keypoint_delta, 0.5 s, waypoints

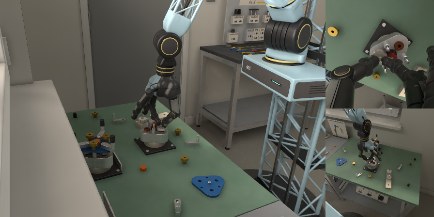R 7 454 944, -4 100 3, -83 -5 56, 1, tips 0 -13 175, 30 102 174, 0 12 177, -30 98 175. Base. Camera 562, 1 40 92, 100 -2 0

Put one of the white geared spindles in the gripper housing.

R500500500504501498496501503t500498500i500500500m500501501r500500500 B500500500
